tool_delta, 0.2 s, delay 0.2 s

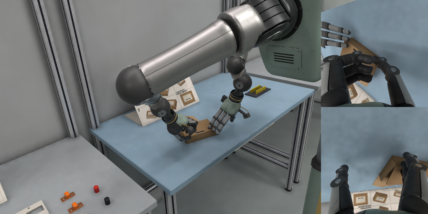R 245 611 1055, -28 94 20, -73 -8 -67, 126, tips 0 -75 145, 23 74 147, 0 72 148, -23 74 146. L 69 597 946, 46 82 35, -65 58 -50, 0, tips 0 0 145, 23 -11 108, 0 -12 109, -23 -11 109. Base. Camera 649, -4 42 90, 100 9 0

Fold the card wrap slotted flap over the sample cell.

R499499502501500501500t500500500i500501500m500502499r500495502 L500500500500500500501t500500500i500500500m500499500r500500499 B500500500
